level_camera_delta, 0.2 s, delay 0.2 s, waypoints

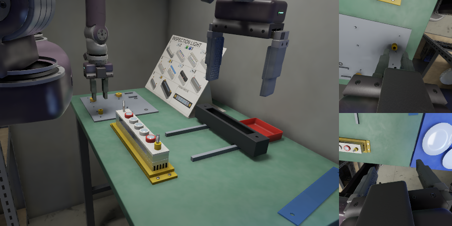R 120 112 419, 0 100 0, 71 0 -70, 94. L -244 329 913, 0 100 -1, -88 -1 -48, 30. Base. Camera 405, 2 39 92, 100 -5 0

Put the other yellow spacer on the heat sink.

R501500499500500500500 L497530508501501500500 B500500500
